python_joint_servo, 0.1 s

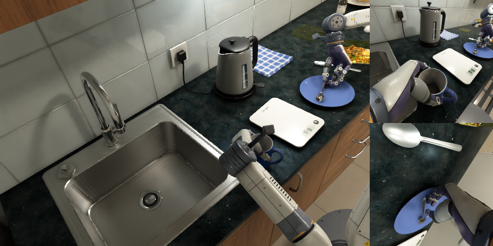R joints 75 47 -87 96 -66 90 -26, 443 -138 943, -20 80 -57, -56 -56 -60, 13, tips 15 32 124, 24 60 125, 7 60 125, -10 42 60, -22 40 54. L joints -19 48 32 115 98 -80 0, 376 341 980, -19 -60 -78, -95 31 0, 71, tips 15 -1 125, 21 -86 126, 4 -87 126, -13 -84 122, -27 -84 110. Torso joints 730. Base. Camera 14 815 1691, 61 -37 -70, -61 -78 -12
right.servo_j([1.310, 0.823, -1.522, 1.683, -1.153, 1.564, -0.447])
right.gripper.move(0.013)
right.move_thumb(0.015, 0.032, 0.124)
right.move_index(0.024, 0.060, 0.125)
right.move_middle(0.007, 0.060, 0.125)
right.move_ring(-0.010, 0.042, 0.060)
right.move_little(-0.022, 0.040, 0.054)
left.servo_j([-0.327, 0.837, 0.558, 2.015, 1.707, -1.402, 0.004])
left.gripper.move(0.071)
left.move_thumb(0.015, -0.001, 0.125)
left.move_index(0.021, -0.086, 0.126)
left.move_middle(0.004, -0.087, 0.126)
left.move_ring(-0.013, -0.084, 0.122)
left.move_little(-0.027, -0.084, 0.110)
torso.move(0.730)
base.move(0.000, 0.000, 0.000)

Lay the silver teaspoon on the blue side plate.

right.servo_j([1.312, 0.823, -1.522, 1.684, -1.152, 1.566, -0.445])
right.gripper.move(0.018)
right.move_thumb(0.015, 0.029, 0.124)
right.move_index(0.024, 0.065, 0.125)
right.move_middle(0.007, 0.065, 0.125)
right.move_ring(-0.010, 0.042, 0.062)
right.move_little(-0.021, 0.038, 0.057)
left.servo_j([-0.327, 0.839, 0.556, 2.014, 1.706, -1.404, 0.007])
left.gripper.move(0.056)
left.move_thumb(0.014, -0.028, 0.125)
left.move_index(0.019, -0.065, 0.123)
left.move_middle(0.005, -0.076, 0.124)
left.move_ring(-0.012, -0.078, 0.121)
left.move_little(-0.027, -0.085, 0.110)
